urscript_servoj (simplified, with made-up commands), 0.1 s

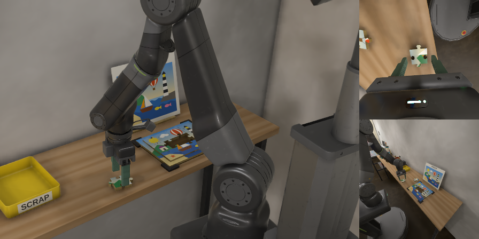R joints -35 34 111 -1 35 128, 401 154 37, 0 0 -100, -100 6 0, 64. Torso joints 418. Base. Camera -574 586 822, 73 -47 -49, -51 -86 5
servoj([-0.6026, 0.5940, 1.9316, -0.0100, 0.6139, 2.2423])
rq_move(106)
set_torso([0.418])
set_base([0.000, 0.000, 0.0000])

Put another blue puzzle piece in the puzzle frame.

servoj([-0.6025, 0.5995, 1.9339, -0.0061, 0.6036, 2.2393])
set_base([0.000, 0.000, 0.0002])
